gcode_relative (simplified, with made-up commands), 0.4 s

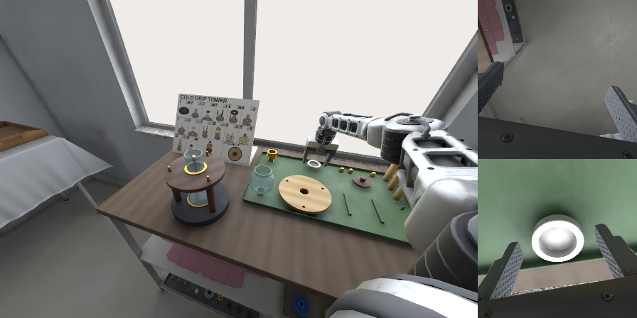R 457 -642 38, 10 -10 -99, 72 69 0, 79. L 308 274 471, 0 -1 -100, -34 94 -1, 110. Base. Head -31 35. Camera 116 -45 465, 71 -42 -57, -51 -86 0

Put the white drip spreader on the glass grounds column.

T1 G91 G1 X2.3 Y-2.5 Z-12.2
